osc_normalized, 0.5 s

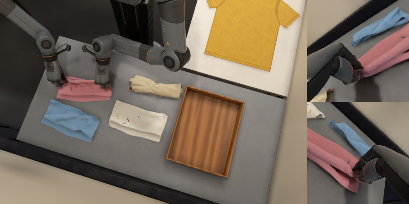R 411 -193 49, 5 8 -100, 97 23 7, 0, tips 15 43 123, 24 54 125, 6 57 124, -13 49 121. L 365 -3 51, 9 -5 -99, -97 -24 -7, 0, tips 16 -35 124, 24 -51 125, 6 -51 125, -13 -47 121. Base. Camera 603 350 1165, -19 -6 -98, -30 95 0

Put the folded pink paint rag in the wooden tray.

[-0.093, -0.027, -0.104, 0.000, 0.000, 0.000, 1.00, 0.000, 0.000, 0.000, 0.000, 0.000, 0.000, 0.000, 0.000, 0.000, 0.000, 0.000, 0.000, 0.000, 0.000, 0.000, 0.000, 0.000, 0.000, 1.00, 0.000, 0.000, 0.000, 0.000, 0.000, 0.000, 0.000, 0.000, 0.000, 0.000, 0.000, 0.000, 0.000, 0.000, 0.000]
